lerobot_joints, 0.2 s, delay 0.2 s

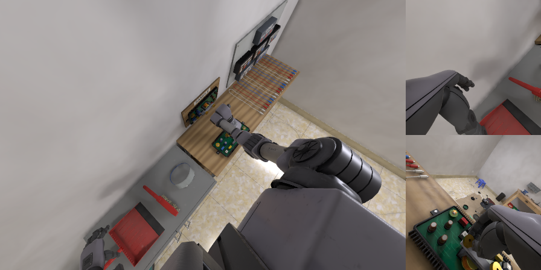R joints 11 18 54 3 -101 157, 292 -488 895, 0 0 -100, -97 -24 1, 0, tips 7 44 120, 21 58 125, 5 55 124, -12 43 55, -28 40 50. L joints -36 46 131 16 -51 25, 343 375 1115, 6 7 -100, -98 17 -4, 96, tips 15 12 123, 26 -105 124, 5 -106 125, -16 -106 122, -40 -102 103. Torso joints 718. Base. Camera 196 -41 1805, 24 -27 -93, -75 -66 0
{"right_j1.pos": 11.0, "right_j2.pos": 17.6, "right_j3.pos": 54.0, "right_j4.pos": 3.4, "right_j5.pos": -100.7, "right_j6.pos": 156.6, "right_grip.pos": 0, "right_thumb_x.pos": 7.3, "right_thumb_y.pos": 44.2, "right_thumb_z.pos": 120.1, "right_index_x.pos": 21.4, "right_index_y.pos": 58.2, "right_index_z.pos": 124.6, "right_middle_x.pos": 5.0, "right_middle_y.pos": 55.3, "right_middle_z.pos": 123.8, "right_ring_x.pos": -11.8, "right_ring_y.pos": 43.1, "right_ring_z.pos": 55.5, "right_little_x.pos": -27.8, "right_little_y.pos": 40.2, "right_little_z.pos": 50.4, "left_j1.pos": -35.5, "left_j2.pos": 45.9, "left_j3.pos": 131.2, "left_j4.pos": 16.0, "left_j5.pos": -50.8, "left_j6.pos": 24.9, "left_grip.pos": 100, "left_thumb_x.pos": 15.0, "left_thumb_y.pos": 12.0, "left_thumb_z.pos": 123.1, "left_index_x.pos": 25.9, "left_index_y.pos": -105.4, "left_index_z.pos": 124.4, "left_middle_x.pos": 5.0, "left_middle_y.pos": -106.2, "left_middle_z.pos": 125.3, "left_ring_x.pos": -16.1, "left_ring_y.pos": -106.4, "left_ring_z.pos": 121.7, "left_little_x.pos": -39.7, "left_little_y.pos": -102.0, "left_little_z.pos": 103.2, "t1.pos": 718.3, "forward.pos": 0.0, "left.pos": 0.0, "turn_left.pos": 0.0}

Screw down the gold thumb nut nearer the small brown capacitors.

{"right_j1.pos": 16.3, "right_j2.pos": 20.0, "right_j3.pos": 46.6, "right_j4.pos": 11.4, "right_j5.pos": -101.5, "right_j6.pos": 165.6, "right_grip.pos": 0, "right_thumb_x.pos": 16.3, "right_thumb_y.pos": 48.8, "right_thumb_z.pos": 119.5, "right_index_x.pos": 20.4, "right_index_y.pos": 51.2, "right_index_z.pos": 122.6, "right_middle_x.pos": 5.0, "right_middle_y.pos": 50.3, "right_middle_z.pos": 121.8, "right_ring_x.pos": -11.6, "right_ring_y.pos": 43.3, "right_ring_z.pos": 55.5, "right_little_x.pos": -27.5, "right_little_y.pos": 40.2, "right_little_z.pos": 50.3, "left_j1.pos": -34.7, "left_j2.pos": 44.6, "left_j3.pos": 131.3, "left_j4.pos": 16.4, "left_j5.pos": -51.7, "left_j6.pos": 23.6, "left_grip.pos": 100, "left_thumb_x.pos": 15.0, "left_thumb_y.pos": 12.0, "left_thumb_z.pos": 123.1, "left_index_x.pos": 25.9, "left_index_y.pos": -105.4, "left_index_z.pos": 124.4, "left_middle_x.pos": 5.0, "left_middle_y.pos": -106.2, "left_middle_z.pos": 125.3, "left_ring_x.pos": -16.1, "left_ring_y.pos": -106.4, "left_ring_z.pos": 121.7, "left_little_x.pos": -39.7, "left_little_y.pos": -102.0, "left_little_z.pos": 103.2, "t1.pos": 718.1, "forward.pos": -0.1, "left.pos": 0.0, "turn_left.pos": 0.0}
